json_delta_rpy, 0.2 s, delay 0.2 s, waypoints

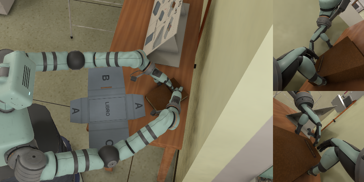R 792 -94 839, 33 32 -89, 61 65 46, 63, tips 10 -2 104, 17 74 106, 4 74 105. L 768 -33 838, 30 -34 -89, -57 69 -46, 43, tips 2 0 103, 12 -74 105, 5 -36 63. Base. Camera 364 -664 2205, 17 43 -89, 93 -36 1

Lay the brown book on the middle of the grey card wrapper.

{"right": {"position": {"x": 1.3, "y": 6.2, "z": 8.0}, "rotation": {"roll": 1.0, "pitch": 0.1, "yaw": -0.5}, "grip": 0.60, "thumb": {"thumb_x": 18.0, "thumb_y": 17.5, "thumb_z": -1.0}, "index": {"index_x": 0.0, "index_y": -0.3, "index_z": 0.2}, "middle": {"middle_x": 0.0, "middle_y": -0.1, "middle_z": 0.0}}, "left": {"position": {"x": 0.0, "y": -7.0, "z": 9.6}, "rotation": {"roll": -0.8, "pitch": 0.1, "yaw": -0.4}, "grip": 0.39, "thumb": {"thumb_x": 23.0, "thumb_y": -23.4, "thumb_z": 0.2}, "index": {"index_x": 0.4, "index_y": -0.5, "index_z": -0.1}, "middle": {"middle_x": 0.0, "middle_y": 0.0, "middle_z": 0.1}}, "base": {"forward": 0.1, "left": -0.1, "turn_left": 0.0}}
